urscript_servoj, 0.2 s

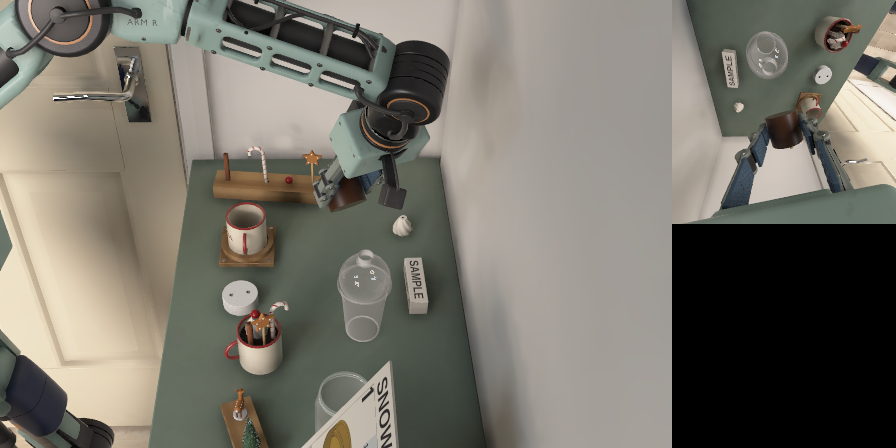R joints -19 47 -22 64 39 90 54, 570 198 1075, -27 39 -88, -85 -53 3, 51. Torso joints 399. Camera 632 -671 1842, -6 72 -69, 100 9 1
servoj([-0.3387, 0.8192, -0.3760, 1.1106, 0.6857, 1.5677, 0.9463])
rq_move(161)
set_torso([0.399])

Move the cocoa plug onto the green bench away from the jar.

servoj([-0.3860, 0.7701, -0.3964, 1.2536, 0.8037, 1.4663, 1.0164])
rq_move(179)
